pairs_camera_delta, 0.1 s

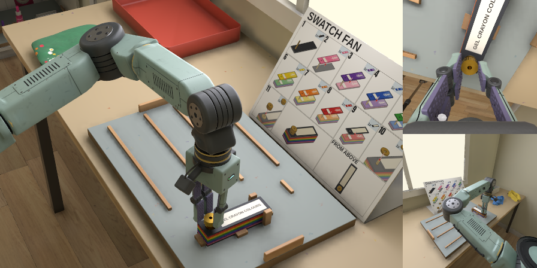R 18 150 1111, -1 78 63, 75 42 -51, 24. Base. Camera 903, 1 -78 -63

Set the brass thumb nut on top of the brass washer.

position x=+0 y=+1 z=+1 rotation rx=-0.3 ry=+22.2 rz=+18.0 grip=-6 | base forward=+0 left=+0 turn_left=+0.0
